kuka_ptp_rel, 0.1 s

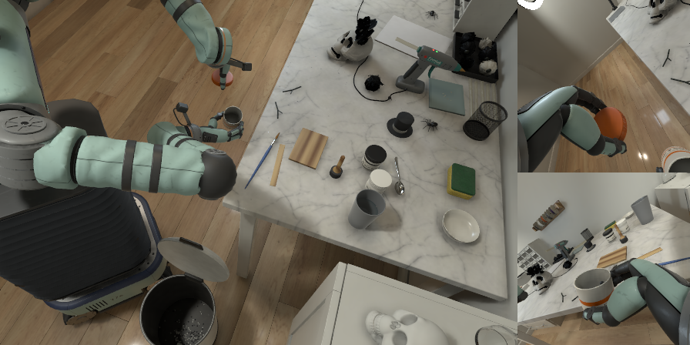R joints 84 45 -109 120 131 113 -4, 526 -88 833, 75 62 -22, 59 -79 -18, 44, tips 14 12 104, 17 69 106, 2 68 107. L joints 128 16 -114 76 135 -105 171, 541 -4 915, 0 0 -100, -47 -88 0, 51, tips 13 -6 105, 18 -69 105, 3 -70 105. Torso joints 180. Camera 255 -693 1593, 29 46 -84, 90 -44 7

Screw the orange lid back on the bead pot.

R: PTP_REL {A1 0.95, A2 -3.79, A3 -0.39, A4 -2.79, A5 -0.20, A6 2.34, A7 -3.66}
R: GRIP(28.7)
L: GRIP(36.1)
